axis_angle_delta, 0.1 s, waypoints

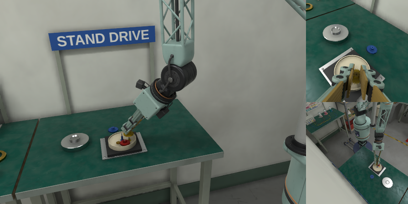R 395 615 93, 50 43 -75, 65 -76 0, 16. Base. Camera -438 713 585, 88 -21 -42, -25 -97 -4

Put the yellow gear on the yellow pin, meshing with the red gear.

position: 0.0 0.0 -0.6; rotation: -0.73 -0.21 0.65 0.3; gripper: 0.0
base: 0.0 0.0 0.0
